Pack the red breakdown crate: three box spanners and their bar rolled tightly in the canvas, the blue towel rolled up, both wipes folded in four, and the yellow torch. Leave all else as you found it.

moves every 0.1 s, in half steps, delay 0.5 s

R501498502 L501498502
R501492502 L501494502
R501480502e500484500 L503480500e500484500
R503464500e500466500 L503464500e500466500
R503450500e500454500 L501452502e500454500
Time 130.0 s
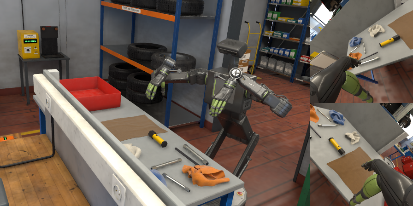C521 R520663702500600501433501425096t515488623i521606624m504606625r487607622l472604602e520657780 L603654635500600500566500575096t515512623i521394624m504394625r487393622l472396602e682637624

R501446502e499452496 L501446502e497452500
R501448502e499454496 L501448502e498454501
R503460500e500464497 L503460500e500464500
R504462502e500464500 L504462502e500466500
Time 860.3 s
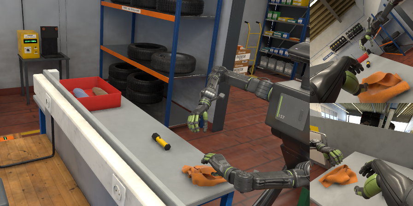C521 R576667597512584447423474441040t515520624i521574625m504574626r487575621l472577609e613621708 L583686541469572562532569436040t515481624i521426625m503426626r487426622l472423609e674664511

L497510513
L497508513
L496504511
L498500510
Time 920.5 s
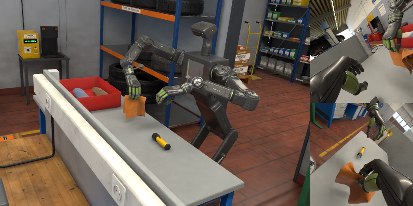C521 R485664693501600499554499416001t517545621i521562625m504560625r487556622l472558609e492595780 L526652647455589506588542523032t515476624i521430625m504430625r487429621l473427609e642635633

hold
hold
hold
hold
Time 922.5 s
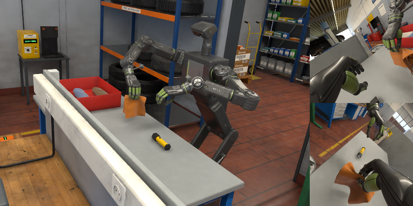C521 R485664693501600499554499416001t517545621i521562625m504560625r487556622l472558609e492595780 L527652647455589506588542523032t515476624i521430625m504430625r487429621l473427609e642635633

Re488528507
Re483540511
Re483544511
Re485548510
Re487550506
R503498503e488550502
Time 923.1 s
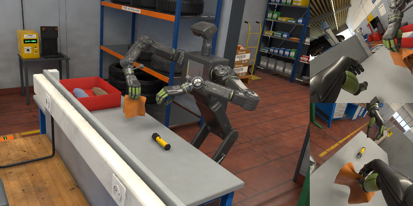C521 R485664693501600499554499416001t517545621i521562625m504560625r487556622l472558609e492596781 L527652647455589506588542523032t515476624i521430625m504430625r487429621l473427609e642635633

Re491550502
Re493552498
Re496554498
Re498552494
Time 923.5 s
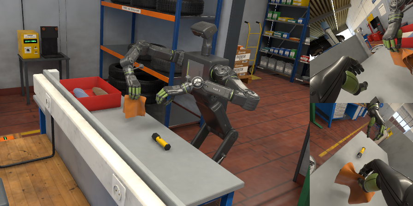C521 R485664693501600499554499416001t517545621i521562625m504560625r487556622l472558609e488605784 L526652647455589506588542523032t515476624i521430625m504430625r487429621l473427609e642635633

R501498502e502554490 Le497502500
Re504552486
Re507552487
Re510556484
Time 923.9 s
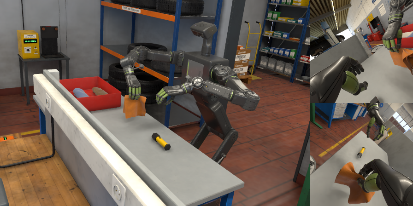C521 R485664693500600499554499416001t517545621i521562625m504560625r487556622l472558609e486616785 L527652647455589506588542523032t515476624i521430625m504430625r487429621l473427609e642635633

Re514556479
Re515550477
Re518546475
R496492511499506498500e514540489 L495496509500502500500
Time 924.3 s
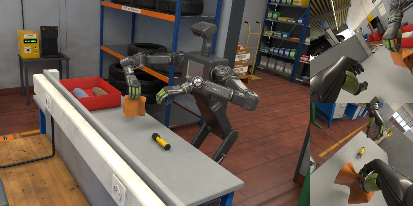C521 R485664693500600499554499416001t517545621i521562625m504560625r487556622l472558609e486627784 L527652647455589506588542523032t515476624i521430625m504430625r487429621l473427609e642635633

R478476530495518497500e500522523 L479496525500506500500
R464464547492530499500 L465496539502510499500
R456458554492534499500 L458492547500512500500
R459460554490532498500 L460492546500512500500
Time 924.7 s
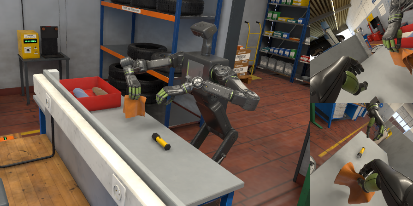C521 R485664693500600499554499416001t517545621i521562625m504560625r487556622l472558609e489639780 L527652647455589506588542523032t515476624i521430625m504430625r487429621l473427609e642635633

R461460550490532498500l500499500 L462494542500510500500
R462460549490534498500 L463494540500510500500
R461458550490534498500 L462492542500512500500
R460460553490532498500 L462494542502512499500
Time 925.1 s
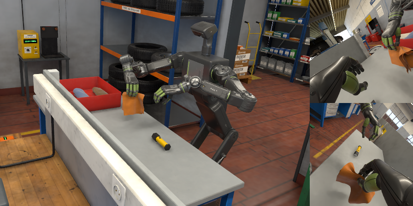C521 R481660698501600496543496410001t517545621i521562625m504560625r487556622l472558609e489645784 L522651651456589509589542519032t515476624i521430625m504430625r487429621l473427609e636637633

R460462553492532499500 L462494542502512499500
R460466553492532499500 L462494542500510500500
R459470554492532499500 L463494540500510500500
R457478555491532502500 L465496539500510500500e448496509
